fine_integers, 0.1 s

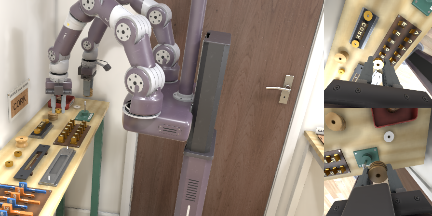R 404 -208 935, 1 -1 -100, 14 -99 1, 42. L 420 58 944, 0 0 -100, -89 -46 0, 25. Base. Camera -162 1267 1529, 13 -92 -38, -97 -19 12
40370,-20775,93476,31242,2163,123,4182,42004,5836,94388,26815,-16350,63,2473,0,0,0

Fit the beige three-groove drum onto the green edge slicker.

40006,-17428,93594,31325,2189,110,3378,41997,5854,94408,26815,-16350,81,33,23,-17,5
